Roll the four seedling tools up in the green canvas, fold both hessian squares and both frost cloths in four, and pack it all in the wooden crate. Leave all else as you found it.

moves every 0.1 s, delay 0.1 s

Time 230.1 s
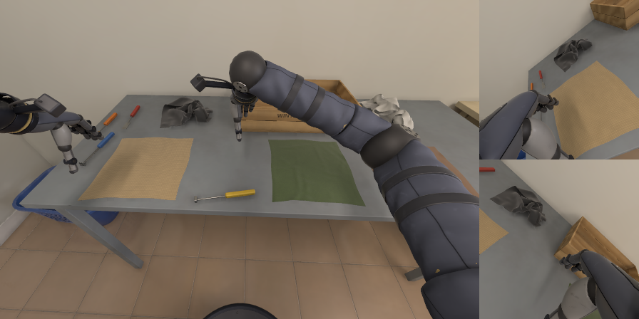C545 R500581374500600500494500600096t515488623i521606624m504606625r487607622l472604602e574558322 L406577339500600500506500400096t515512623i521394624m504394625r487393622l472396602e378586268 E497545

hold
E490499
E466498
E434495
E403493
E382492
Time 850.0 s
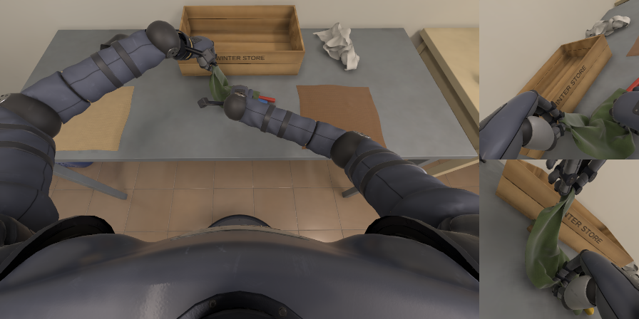C566 R499644376502598521509479597000t516546622i520558626m504555624r488552621l472554610e569600306 L476612389507598516458517411000t516451620i521442626m504450623r488448622l472447610e400573308 E500566

Rt502515493i500486495m500496498r500499500l500499500
hold
hold
hold
hold
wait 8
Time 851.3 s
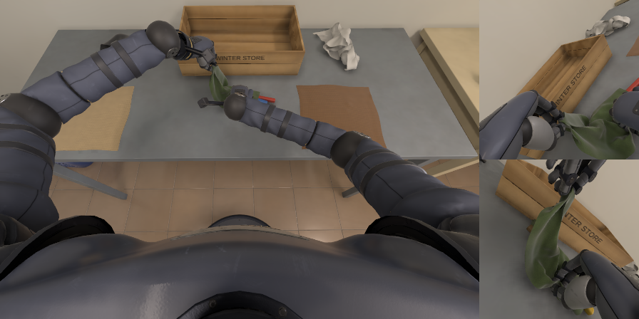C566 R499644376502598521509479597000t517546622i522558626m504555624r488551621l472553610e569600306 L476612389507598516458517411000t516451620i521442626m504450623r488448622l472447610e400573308 E500566

hold
hold
hold
hold
hold
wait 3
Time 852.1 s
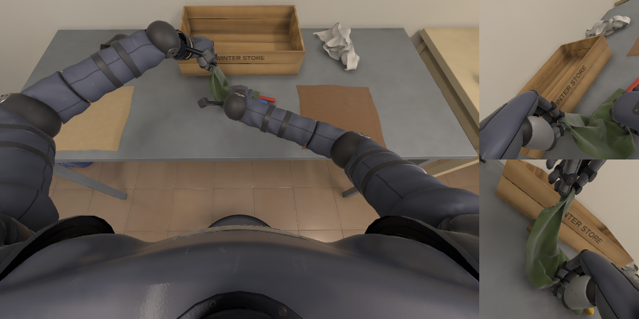C566 R499644376502598521509479597000t517546622i522558626m504555624r488551621l472553610e569600306 L476612389507598516458517411000t516451620i521442626m504450623r488448622l472447610e400573308 E500566

hold
hold
hold
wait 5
R501500495 L497503496500501500500
R502500489 L494506491499502500500
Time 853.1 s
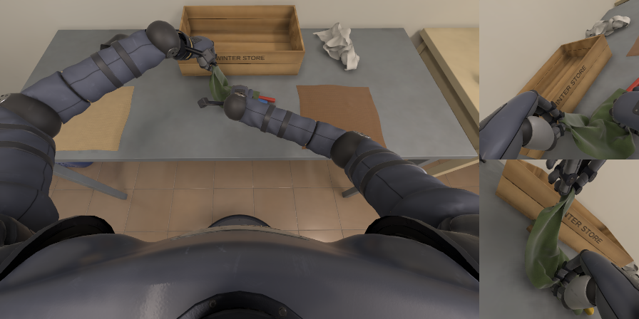C566 R499644375502598521509479597000t517546622i522558626m504555624r488551621l472553610e569600306 L476612389507598516458517411000t516451620i521442626m504450623r488448622l472447610e400573308 E500566

R503499484500499500500 L491507486499502500500e487500490
R504498482500498500500 L489508484500502500500e485500488
R504498482499498500500 L489509484500503500500e485499488
R504498482e511500497 L490508484499503500500
R503497484499498500500 L491506486499503501500
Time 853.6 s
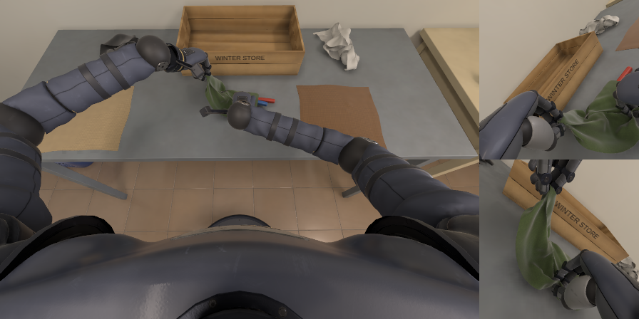C566 R501643365501598520506480598000t517546622i522558626m504555624r488552621l472553610e575602303 L470617380508599514453516413000t516451620i521442626m504450623r488448622l472447610e392573301 E500566

R504496486499498500500 L491506488499502501500
R504496487499498500500 L493505489499502500500
R504496490499498500500 L494503491499502500500
R504496493498497500500 L495502493499501501500
R503495496498497500500 L497502496
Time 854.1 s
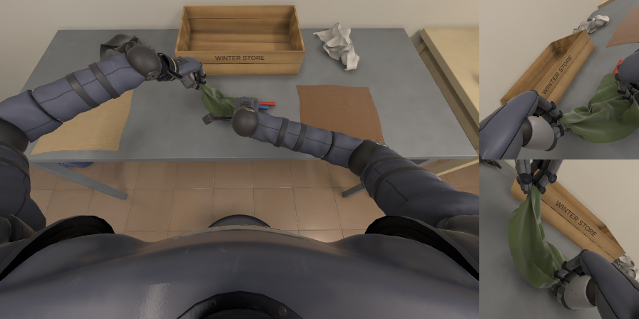C566 R503641359500598518502482598000t517546622i522558626m504555624r488552621l472553610e580602301 L466620375507599513450515414000t516451620i521442626m504450623r488448622l472447610e388572297 E500566

R503493499499498500500 L499500498499500500500
R503492500499498500500 L500499499498500500500
R503491500499497500500 L500498500
R503490500498497500500 L501496500499500501500
R504488501498497500500 L500495500
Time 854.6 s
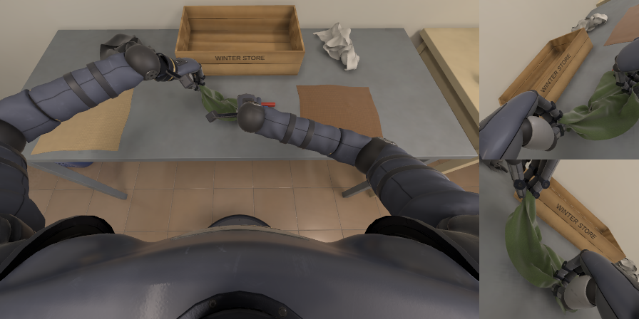C566 R504637359500599516497484599000t517546622i522558626m504555624r488552621l472553610e582600302 L466619374507599510450512414000t516451620i521442626m504450623r488448622l472447610e387572297 E500566

R504487502498496500500 L500494500
R504485502498496500500 L500493500499500500500
R504483502498496500500 L500491500499500501500
R504483502498496500500e507488507 L500490500499500501500
R504482502498496500500 L501489500
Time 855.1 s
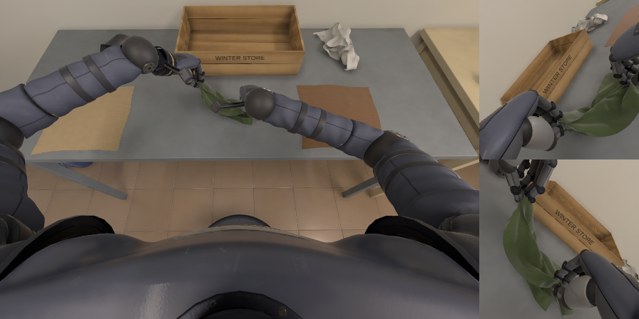C566 R506629360499599512490488599000t516546622i522557626m504555624r488551621l472553610e586596304 L465615374505599509450511414000t516451620i521442626m504450623r488448622l472447610e388570298 E500566

R504482503498496500500 L501490500499501500500
R504484503498497500500 L500490500499500501500
R503487502499497500500 L500491501499500501500
R502491502499498499500 L501493500
R501495501
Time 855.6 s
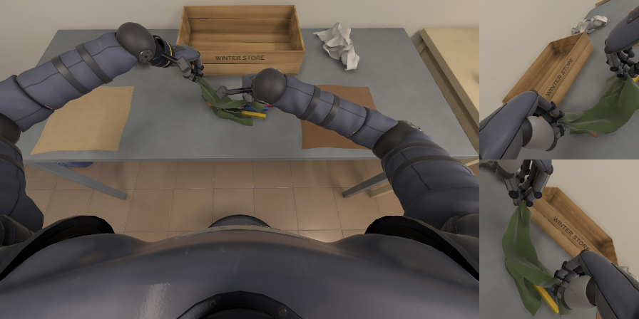C566 R508620361499600509483491598000t516546622i522557626m504555624r488551621l472553610e589590307 L466610374504600507450508414000t516451620i521442626m504450623r488448622l472447610e388567300 E500566

hold
L499500500
hold
hold
hold
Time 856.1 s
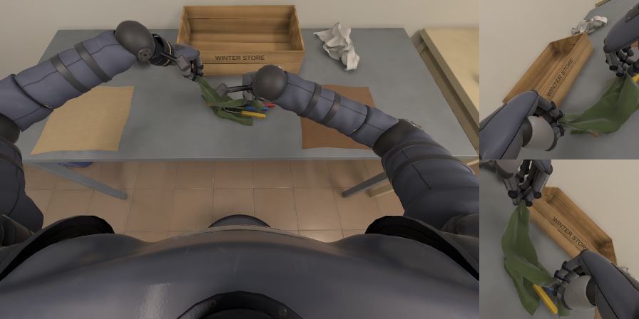C566 R508620361499600509483491598000t516546622i522557626m504555624r488551621l472553610e589590307 L466610374504600507449509414000t516451620i521442626m504450623r488448622l472447610e388567300 E500566

hold
hold
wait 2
R501499504 L500500502
R501498509500499501500 L500500505
R502496513 L500499508501500499500
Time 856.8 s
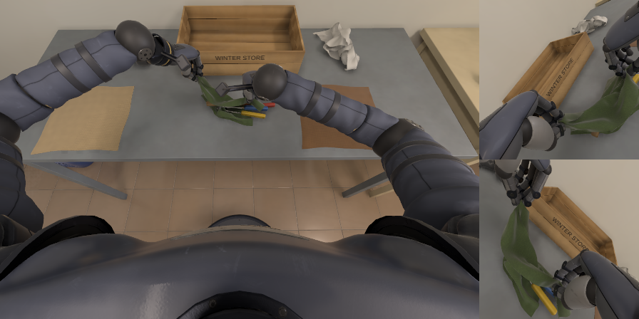C566 R508619362499600509483491598000t516546622i522557626m504555624r488551621l472553610e589590308 L465610375504600507449508414000t516451620i521442626m504450623r488448622l472447610e388567300 E500566

R503496515500499500500 L499499509
R502495515500498500500 L498499509
R503494515 L498498509501500500500
R503493515500499500500 L499498509
R502493514500498500500 L500498509501500499500
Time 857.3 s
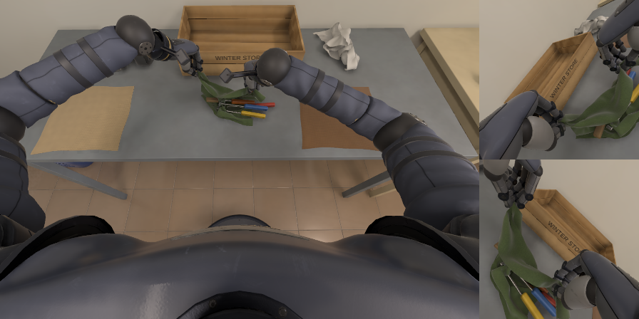C566 R510616372498600509481491598000t516546622i522557626m504555624r488551621l472553610e588587310 L465609380505599509450510414000t516451620i521442626m504450623r488448622l472447610e390568302 E500566

R502493513500498500500 L500498508502500499500
R502492513500498500500 L499498508
R502491512500498500500e500490505 L499497507
R502491511501498500500 L499496507501500499500
R502491510501498500500 L499497507
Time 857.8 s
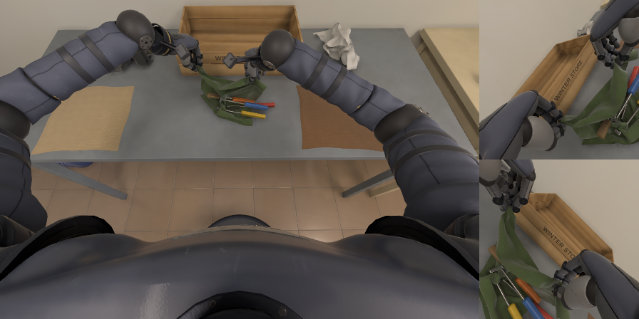C566 R511612378498600508477491597000t516546622i522557626m504555624r488551621l472553610e588584312 L465608384506599510450512414000t516451620i521442626m504450623r488448622l472447610e391568303 E500566

R501491509500498500500 L500498506501500499500
R500490509500498500500 L500496506
R500490509501498500500 L499495506501500500500
R500489508501497500500 L500493505502500500500
R501488507501497500500 L500492505
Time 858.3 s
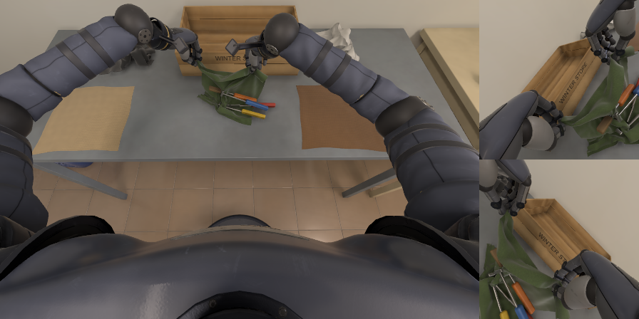C566 R511607384498600509472491596000t516546622i522557626m504555624r488551621l472553610e587579314 L464606388508599513450515415000t516451620i521442626m504450623r488448622l472447610e392567304 E500566

R501487507502498501500 L500491505501499499500
R500487507502498501500 L500490505
R500487507502497501500 L499488504501500499500
R500486506502496501500 L499486504
R501485505502497501500 L500486504501500500500
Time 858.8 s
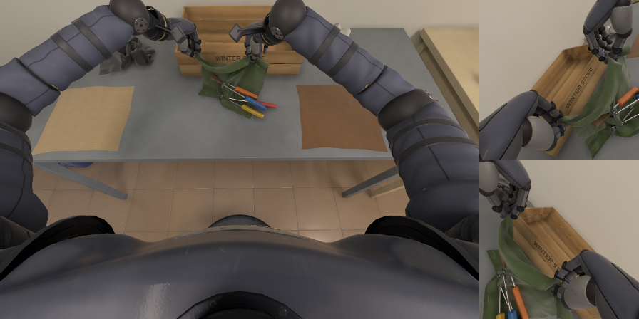C566 R511600388495599512467487593000t516546622i522557626m504555624r488551621l472553610e587576316 L464600391509599514451517415000t516451620i521442626m504450623r488448622l472447610e393565305 E500566

R501484505503497501500 L501485504502500499500
R501484505503497501500 L500484504
R500484504503497501500 L500483504e500489503
R500485503503496501500 L500484503501500500500
R500486502502497501500 L500486502501500499500
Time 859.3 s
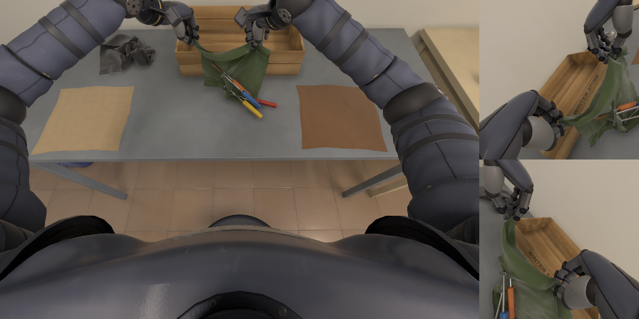C566 R511592390493598517462482591000t516546622i522557626m504555624r488551621l472553610e587574317 L464592393510598517451519415000t516451620i521442626m504450623r488448622l472447610e394562307 E500566

R501488502502498501500 L500489501501500499500
R500492501502498501500 L500491501
R500496500
hold
hold
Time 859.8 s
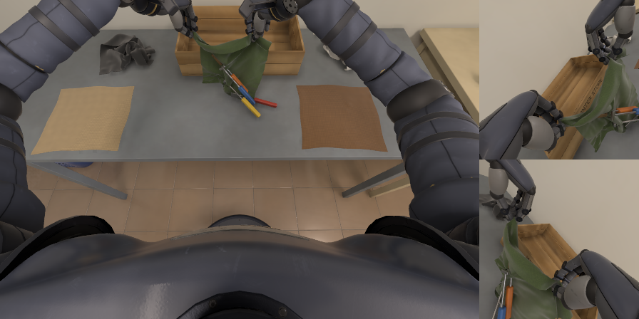C566 R511587391491598519459479589000t516546622i522557626m504555624r488551621l472553610e588572317 L464587394511598518451521415000t516451620i521442626m504450623r488448622l472447610e394560307 E500566

L500500500
hold
hold
hold
hold
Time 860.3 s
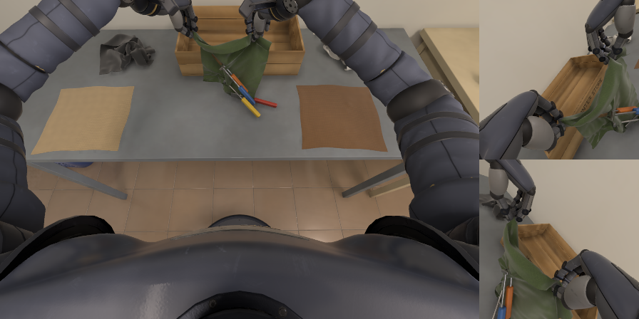C566 R511587391491598519459479589000t516546622i522557626m504555624r488551621l472553610e588572317 L464588394511598518451520415000t516451620i521442626m504450623r488448622l472447610e394560307 E500566

hold
hold
hold
hold
hold
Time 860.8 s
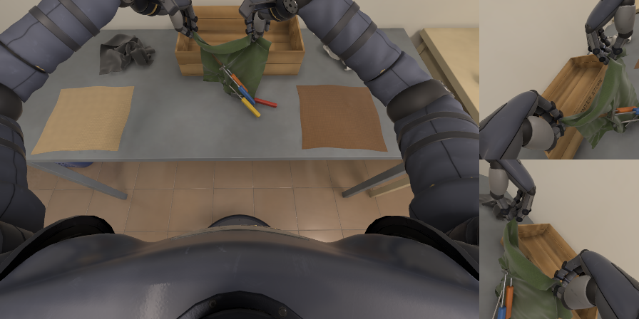C566 R511587391491598519459479589000t516546622i522557626m504555624r488551621l472553610e588572317 L464587394511598518451521415000t516451620i521442626m504450623r488448622l472447610e394560307 E500566

hold
hold
hold
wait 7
R500500499 L500500499
R498502496 L498501496
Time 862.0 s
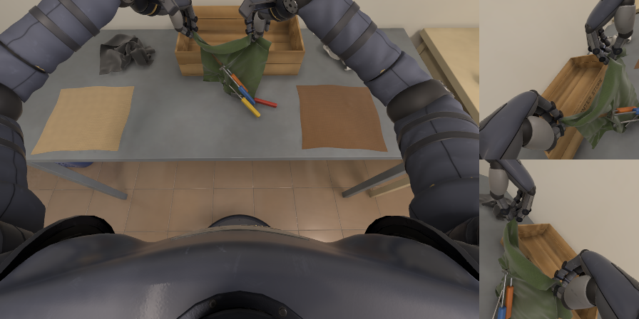C566 R511587391491598519459479589000t516546622i522557626m504555624r488551621l472553610e588572317 L464588394511598518451521415000t516451620i521442626m504450623r488448622l472447610e394560307 E500566

R495504493499501499500e500499500 L495504492
R492506489 L492506488
R490507487500501500500 L491508485499500500500
R490509486499502500500 L490509484499500501500
R491510487 L491510485
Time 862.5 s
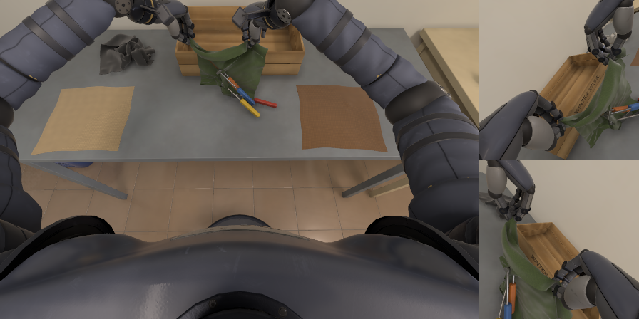C566 R508590387492598519460480589000t516546622i522557626m504555624r488551621l472553610e588573317 L461590389511598517451520415000t516451620i521442626m504450623r488448622l472447610e389561303 E500566

R491511489499501499500 L491510487499500500500
R491511490 L490511488498500500500
R490511491499501500500 L490511489
R490512492 L490512490499500501500
R490512494499501500500 L491512491
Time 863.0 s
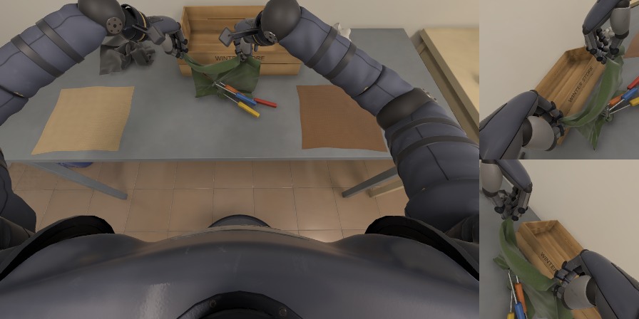C566 R502597380493598517463482591000t516546622i522557626m504555624r488551621l472553610e585578316 L455597381509598515451518415000t516451620i521442626m504450623r488448622l472447610e383563295 E500566

R491512496499502499500 L491512492
R490514496 L490514493499501500500
R490515497499501500500 L490515494
R490516497499501500500 L490516494499500501500
R490516497499501500500 L491516494
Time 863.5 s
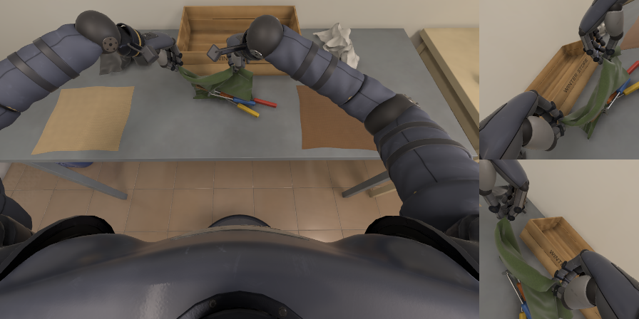C566 R497605378494599515465484592000t516546622i522557626m504555624r488551621l472553610e580582316 L450605377509599514450516415000t516451620i521442626m504450623r488448622l472447610e379565290 E500566

R490517498499501500500 L491516495499500501500
R491517498499501499500e492505500 L490517496
R491516498e493504500 L491517497499500500500
R491516499500501500500e493506499 L491517497
R492515498 L492515498
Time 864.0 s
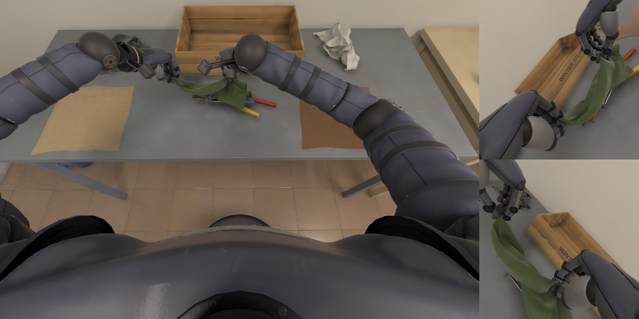C566 R492613377495599514466485593000t516546622i522557626m504555624r488551621l472553610e576584316 L445613375508599512450514415000t516451620i521442626m504450623r488448622l472447610e378566287 E500566

R493514499 L493514498499500501500
R493514501 L493513500
R493514503 L493513502499499501500
R493513505 L492513503
R493512507 L493513505e501499502
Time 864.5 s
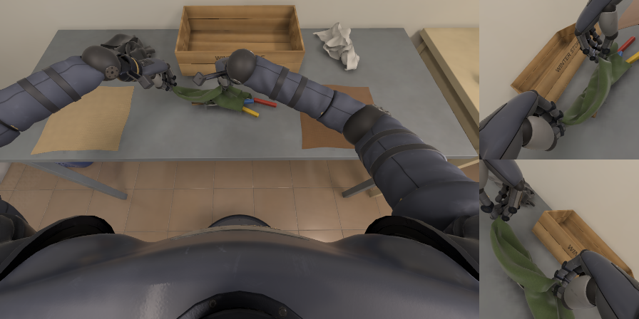C566 R487622377495599514467486593000t516546622i522557626m504555624r488551621l472553610e571588315 L441622375506599511450512414000t516451620i521442626m504450623r488448622l472447610e377569285 E500566

R492512509 L493512507499499500500e502500503
R492512511500500500500 L492512508499498501500
R493512513 L493512509
R493512514 L493512511500498500500
R493511516 L493511512499498500500
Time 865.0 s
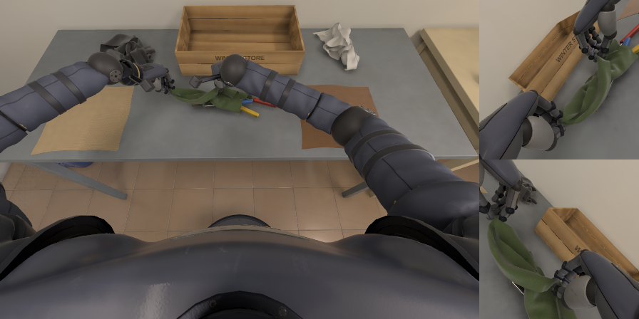C566 R483629383495599513467486593000t516546622i522557626m504555624r488551621l472553610e564589315 L436629379505599510452511413000t516451620i521442626m504450623r488448622l472447610e379570288 E500566

R493510517 L493511513499498501500
R493510518 L493510515500498501500
R493510519 L493510516500498500500
R494509519 L494509515500498500500
R495507517 L495508514499498501500
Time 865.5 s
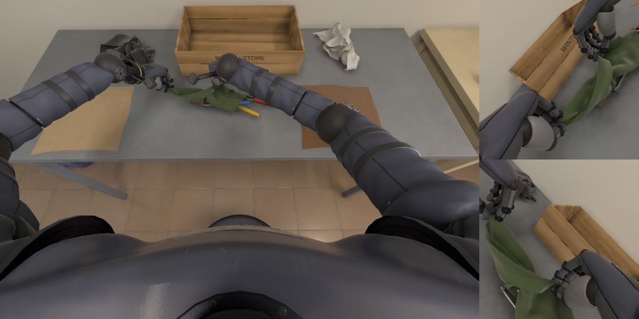C566 R479634392495599513466486593000t516546622i522557626m504555624r488551621l472553610e556588316 L433634386505600508455510411000t516451620i521442626m504450623r488448622l472447610e383573292 E500566

R496505513e487491504 L496505512
R497503509e492491504 L498503508500499500500
R500501505e496495502 L499501504
R500500501
hold
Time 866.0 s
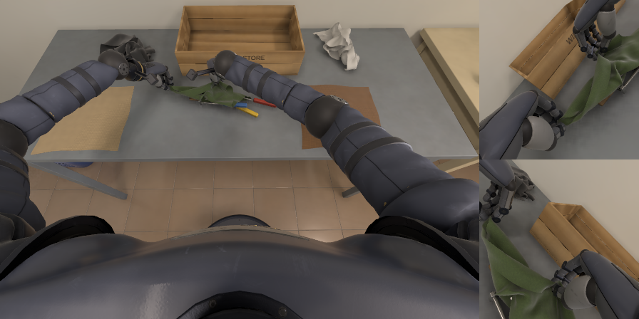C566 R477637399495599513467486593000t516546622i522557626m504555624r488551621l472553610e549584318 L431638392504600507457508410000t516451620i521442626m504450623r488448622l472447610e387574295 E500566

hold
hold
hold
hold
hold
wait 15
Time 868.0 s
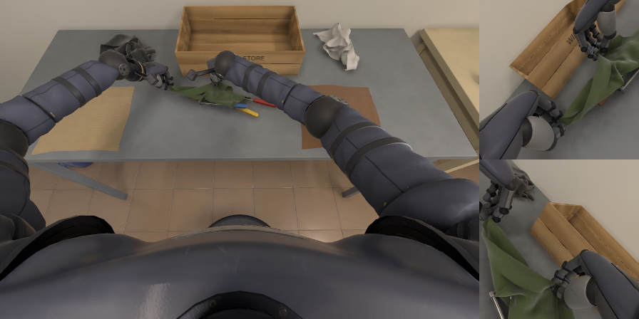C566 R477637399495599513467486593000t516546622i522557626m504555624r488551621l472553610e549584318 L431638392504600508457509410000t516451620i521442626m504450623r488448622l472447610e387574295 E500566

hold
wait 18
R501496502501501500500 L501497501
R502492505502501501500e504494504 L503494504500501500500
R503488507503502501500e506490506 L505491506
R505486509504503501500e505491505 L506489508500501500500
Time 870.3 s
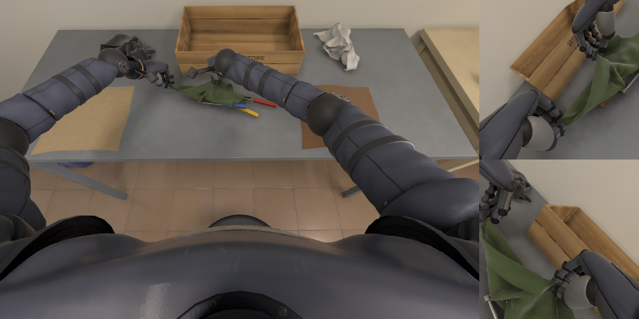C566 R478634401495598516469483593000t516546622i522557626m504555624r488551621l472553610e551581319 L432635393504600507456508410000t516451620i521442626m504450623r488448622l472447610e388573297 E500566

R505486509504503501500 L506487509500502500500
R505487508504503501500 L506487509500502500500
R505487507504503501500 L506488509500502500500
R505488507504503501500 L506488509500502500500
R505490506504503501500 L507489510500502500500
